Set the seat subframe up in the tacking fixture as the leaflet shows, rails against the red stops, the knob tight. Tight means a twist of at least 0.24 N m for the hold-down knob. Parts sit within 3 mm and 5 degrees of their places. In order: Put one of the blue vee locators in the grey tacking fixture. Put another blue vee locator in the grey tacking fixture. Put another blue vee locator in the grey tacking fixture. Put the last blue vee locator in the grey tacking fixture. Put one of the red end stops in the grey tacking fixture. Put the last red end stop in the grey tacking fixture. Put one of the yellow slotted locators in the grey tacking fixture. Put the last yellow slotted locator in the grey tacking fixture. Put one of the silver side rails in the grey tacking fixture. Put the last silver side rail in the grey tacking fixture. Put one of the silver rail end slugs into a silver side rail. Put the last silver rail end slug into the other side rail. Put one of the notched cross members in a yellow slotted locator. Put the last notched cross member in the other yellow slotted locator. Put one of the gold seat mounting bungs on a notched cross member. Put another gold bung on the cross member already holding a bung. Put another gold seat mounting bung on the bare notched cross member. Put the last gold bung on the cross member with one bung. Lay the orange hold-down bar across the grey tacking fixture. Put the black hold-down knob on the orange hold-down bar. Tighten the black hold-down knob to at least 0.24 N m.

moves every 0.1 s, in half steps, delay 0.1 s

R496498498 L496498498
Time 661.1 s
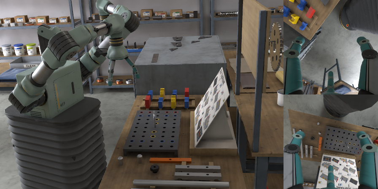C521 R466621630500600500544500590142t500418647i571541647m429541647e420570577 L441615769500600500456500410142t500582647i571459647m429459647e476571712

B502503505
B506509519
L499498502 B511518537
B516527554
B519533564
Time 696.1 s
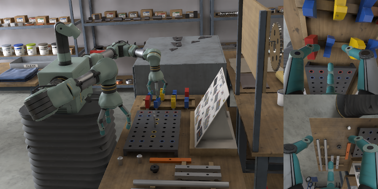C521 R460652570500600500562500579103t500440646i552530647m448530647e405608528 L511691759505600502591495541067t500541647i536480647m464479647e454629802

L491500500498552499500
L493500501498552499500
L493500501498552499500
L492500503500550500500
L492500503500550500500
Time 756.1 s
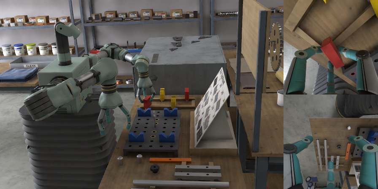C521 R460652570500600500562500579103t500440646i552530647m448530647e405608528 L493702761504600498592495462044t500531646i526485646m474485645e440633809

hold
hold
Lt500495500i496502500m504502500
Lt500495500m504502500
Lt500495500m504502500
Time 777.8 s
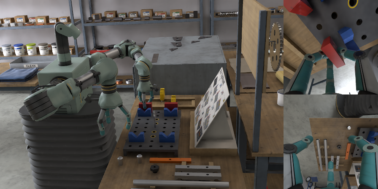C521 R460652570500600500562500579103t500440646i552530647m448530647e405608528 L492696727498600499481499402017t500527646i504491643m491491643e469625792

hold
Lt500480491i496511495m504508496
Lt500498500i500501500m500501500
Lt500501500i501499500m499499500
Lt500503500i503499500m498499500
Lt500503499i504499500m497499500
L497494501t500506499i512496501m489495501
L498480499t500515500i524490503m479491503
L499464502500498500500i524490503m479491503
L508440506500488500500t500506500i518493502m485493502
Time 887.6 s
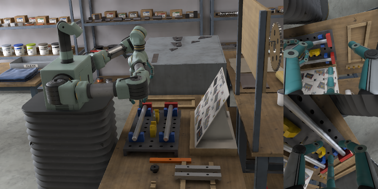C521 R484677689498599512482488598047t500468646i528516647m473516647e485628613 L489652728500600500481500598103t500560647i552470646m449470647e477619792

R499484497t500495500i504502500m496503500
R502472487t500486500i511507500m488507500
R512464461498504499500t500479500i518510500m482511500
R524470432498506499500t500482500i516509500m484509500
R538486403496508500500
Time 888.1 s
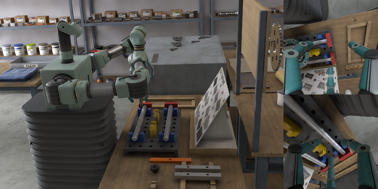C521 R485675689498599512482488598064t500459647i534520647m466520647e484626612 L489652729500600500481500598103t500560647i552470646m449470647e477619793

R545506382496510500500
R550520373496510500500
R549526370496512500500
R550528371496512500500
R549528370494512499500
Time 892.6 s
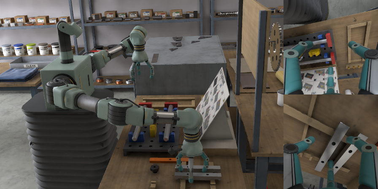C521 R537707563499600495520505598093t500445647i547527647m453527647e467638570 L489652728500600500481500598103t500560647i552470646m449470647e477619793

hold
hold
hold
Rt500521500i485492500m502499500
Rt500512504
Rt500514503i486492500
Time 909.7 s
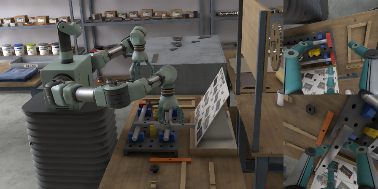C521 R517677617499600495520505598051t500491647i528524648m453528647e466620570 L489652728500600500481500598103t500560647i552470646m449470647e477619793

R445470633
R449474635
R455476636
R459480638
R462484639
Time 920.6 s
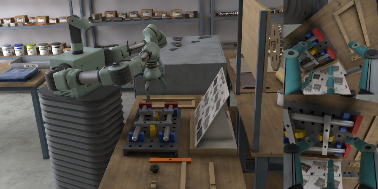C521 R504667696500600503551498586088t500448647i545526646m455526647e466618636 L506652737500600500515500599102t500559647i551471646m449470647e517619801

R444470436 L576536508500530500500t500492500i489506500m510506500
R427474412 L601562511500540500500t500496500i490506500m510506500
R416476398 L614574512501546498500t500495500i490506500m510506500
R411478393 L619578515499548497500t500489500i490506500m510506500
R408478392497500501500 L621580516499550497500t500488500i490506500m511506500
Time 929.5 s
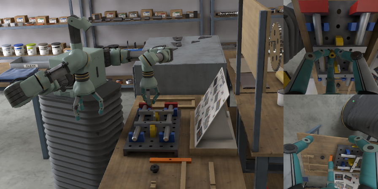C521 R429650605500600500551500586103t500440647i552530646m449529647e367616582 L497680693500600501593500536011t500518645i510494646m490494645e525630758

hold
hold
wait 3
L501498503
hold
hold
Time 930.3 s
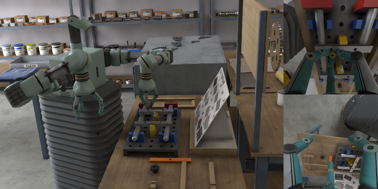C521 R429650605500600500551500586103t500440647i552530646m449529647e367616582 L496682692500600500593500536011t500519645i510495646m490494645e524632756

L499498502
Lt500493497i492505495m507505496
L497502501
L496506500
L495510497
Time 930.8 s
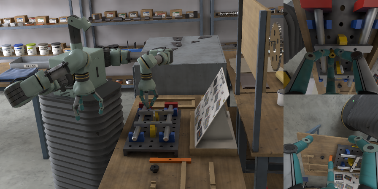C521 R429650605500600500551500586103t500440647i552530646m449529647e367616582 L496682692500600500593500536011t500519645i510495646m490495645e524633756

L496512498498500499500
L497512501
L499512502
L498512504
L499512502
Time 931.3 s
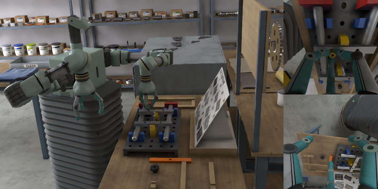C521 R429650605500600500551500586103t500440647i552530646m449529647e367616582 L495685692500600500593500536011t500519645i510495646m490495645e524635755

L499510502
L499508502
L499506502
hold
hold
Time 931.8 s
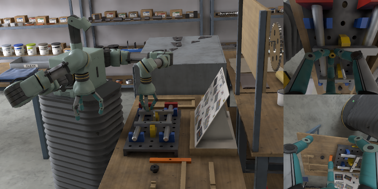C521 R429650605500600500551500586103t500440647i552530646m449529647e367616582 L495687692500600500593500536011t500519645i510495645m490495645e524636755

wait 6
R499496502
L499496502
L499488502
L499480502
L499472502
L498476504
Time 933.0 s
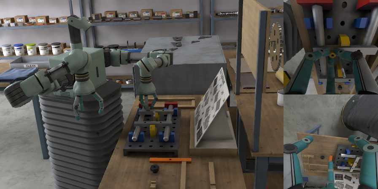C521 R429650605500600500551500586103t500440647i552530646m449529647e367616582 L495686692500600500593500536011t500519645i510495645m490495645e524636755

L498484504
hold
hold
Lt500495498i496504498m504504498
hold
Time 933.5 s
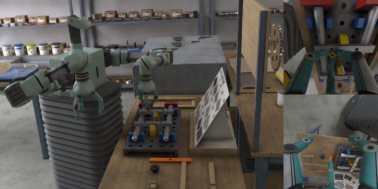C521 R429650605500600500551500586103t500440647i552530646m449529647e367616582 L495683692500600500593500536011t500519645i510495645m490495645e524634755

hold
Lm505504497
hold
hold
hold
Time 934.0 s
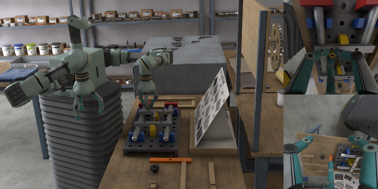C521 R429650605500600500551500586103t500440647i552530646m449529647e367616582 L495683692500600500593500536012t500519645i510495646m490495646e524634755

L498504504500498500500
L498508504
L498512504
L498512504
L498512504
L498510504
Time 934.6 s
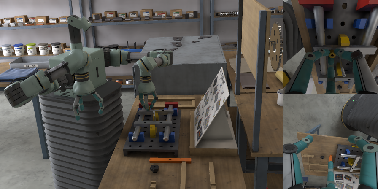C521 R429650605500600500551500586103t500440647i552530646m449529647e367616582 L495686692500600500593500537012t500519645i511495646m490495646e524635755

L499508502
hold
hold
hold
hold
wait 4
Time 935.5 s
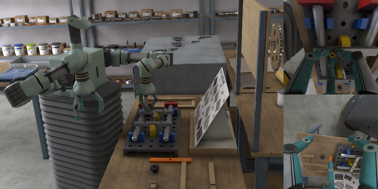C521 R429650605500600500551500586103t500440647i552530646m449529647e367616582 L495687692500600500593500537012t500519645i511495646m490495646e524636755

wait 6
Lt500497499i497502498m503502498
Lt500499500i499500500m501500500
L498496504t500501500i501499500m499499500
Lt500503500i503499500m497499500
L498496504t500504500i504498500m497498500
L501494503t500507500i509495500m491495500
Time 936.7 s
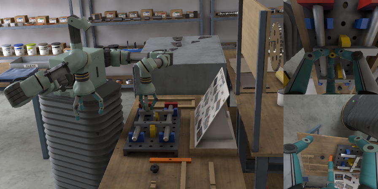C521 R429650605500600500551500586103t500440647i552530646m449529647e367616582 L495687692500600500593500537016t500521646i512494646m488494646e524636755

L501482503t500506500i510494500m490494500
L504466506t500503500i508495500
L520446518t500500501m495497501
L541436535t500500501i502498501
L571450556
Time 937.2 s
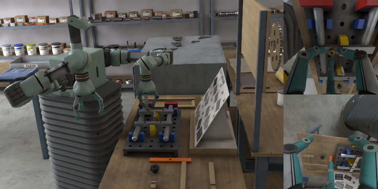C521 R429650605500600500551500586103t500440647i552530646m449529647e367616582 L496683693500600500593500537036t500527646i522488646m478488646e524633756

L592478573
L605504581
L610518586
L612522587
L612522587
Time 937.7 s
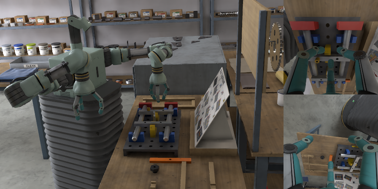C521 R429650605500600500551500586103t500440647i552530646m449529647e367616582 L513679706500600500593500537038t500527647i523486647m477487647e524628775

L612524587
L610524586
L610524586
L610524586
L610524586
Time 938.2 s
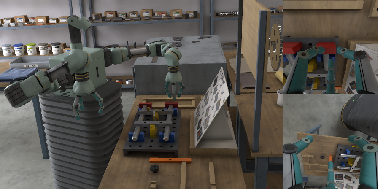C521 R429650605500600500551500586103t500440647i552530646m449529647e367616582 L536684722500600500593500537038t500527647i523486647m477487647e521629791

L610524586
L610524586
L610524586
L612524587
L610524586
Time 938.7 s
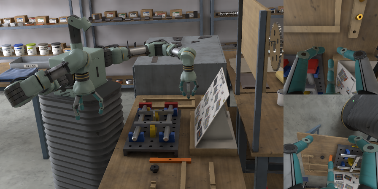C521 R429650605500600500551500586103t500440647i552530646m449529647e367616582 L559689739499600500593501537038t500527647i523486647m477487647e519630798

L605524581
L597528575
L577540561
L553548543
L529546523
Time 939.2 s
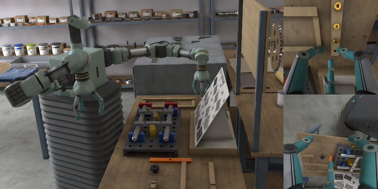C521 R429650605500600500551500586103t500440647i552530646m449529647e367616582 L579694754499600500593501537038t500527647i523486647m477487647e521632793

L513534511
L503518504
hold
hold
hold
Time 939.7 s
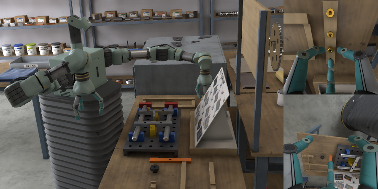C521 R429650605500600500551500586103t500440647i552530646m449529647e367616582 L584702758500600500593500537038t500527647i523486647m477487647e521636791

hold
hold
L497498501
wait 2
L498506499t500498499i497502499m503501499
L497514496500502500500t500494498i493504497m507504497
L495526496t500498499i498501499m502501499
L495534497t500497499i496502498m504502498
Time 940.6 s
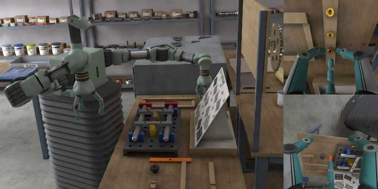C521 R429650605500600500551500586103t500440647i552530646m449529647e367616582 L584703758500600500593500537032t500525646i521488646m479488646e521637790

L496532500t500500501i501499501m498499501
L497524501t500499500i499501500m501501500
Lt500496499i495503499m505503499
Lt500501501i502499501m498499501
Lt500499500i499501500m501500500
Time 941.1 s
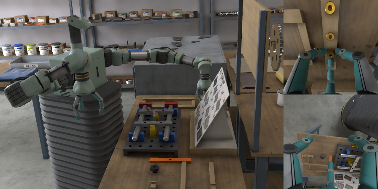C521 R429650605500600500551500586103t500440647i552530646m449529647e367616582 L584709758500600500593500536024t500521645i517490645m483491645e521640790

Lt500502501i504498502m496498502
L497498501
hold
Lt500496500i496502500m504502500
hold
Lt500496500i495503500m505502500
Lt500496500i496502500m504502500
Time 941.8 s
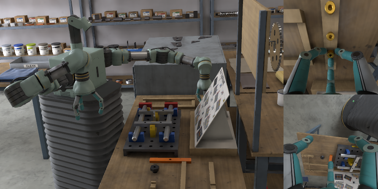C521 R429650605500600500551500586103t500440647i552530646m449529647e367616582 L584709757500600500593500536024t500520646i517490647m482490647e521640790

Lt500496500i496502500m504502500
Lt500496500i495503500m504503500
Lt500496500m504503500
Lt500499500i499501499m501501499
Lt500497498i495503497m505503497
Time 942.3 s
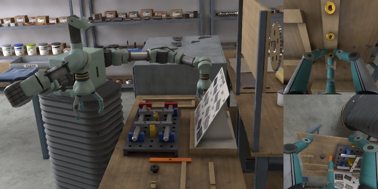C521 R429650605500600500551500586103t500440647i552530646m449529647e367616582 L584709758500600500593500536014t500516647i513492647m487493647e521640790

Lt500493496i490506494m509505494
Lt500491496i488507494m511506494
Lt500492496
L497490501m510505495
L497480501i490506494
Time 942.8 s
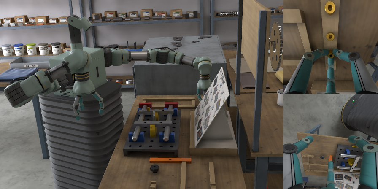C521 R429650605500600500551500586103t500440647i552530646m449529647e367616582 L584709758500600500593500536012t500515646i512493646m488494646e521640790

L490464493
L478448481
L457438460
L436434439
L421436424
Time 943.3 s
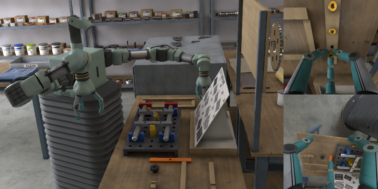C521 R429650605500600500551500586103t500440647i552530646m449529647e367616582 L581703755500600500593500536012t500515646i512493646m488493646e521636792

L412440416
L408442410
L406448409
L404450408
L404454408
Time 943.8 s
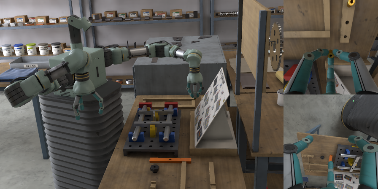C521 R429650605500600500551500586103t500440647i552530646m449529647e367616582 L566692740501600500593499536012t500515646i512493646m488493646e521631794

L404458408
L404462408
L403466407
L402470404
L402474404i490507494
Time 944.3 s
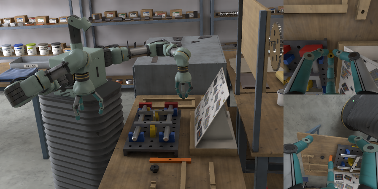C521 R429650605500600500551500586103t500440647i552530646m449529647e367616582 L546683719501600500593499536012t500515646i512493646m488493646e523628786

L402478404
L403482407
L408486410
L416494420
L428500432
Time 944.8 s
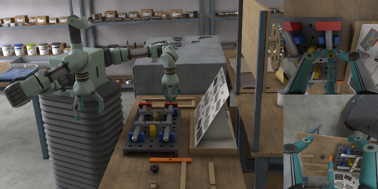C521 R429650605500600500551500586103t500440647i552530646m449529647e367616582 L526679700500600500593499536012t500515646i512493646m488493646e525627770

L446508450
L467514471
L484514488
L495510497
hold
